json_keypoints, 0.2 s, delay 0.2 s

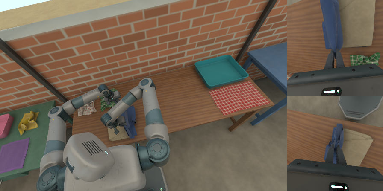R 414 -52 169, 17 -26 -95, -1 97 -26, 10. L 620 -48 170, 1 -26 -97, -2 97 -26, 8. Base. Camera -53 -218 1198, 56 -4 -83, -23 -97 -11
{"right": {"points": [393.4, -21.2, 283.6, 414.4, -66.5, 173.4, 413.9, -37.3, 165.5]}, "left": {"points": [618.9, -16.4, 285.6, 619.7, -34.0, 166.1, 620.1, -61.1, 173.3]}, "base": [0.0, 0.0, 0.000]}

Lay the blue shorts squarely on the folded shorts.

{"right": {"points": [391.8, 21.1, 244.7, 414.0, -28.4, 136.9, 413.5, -3.7, 128.6]}, "left": {"points": [619.5, 26.1, 246.6, 620.5, -0.2, 128.9, 620.8, -23.5, 136.6]}, "base": [0.0, -0.1, 0.000]}
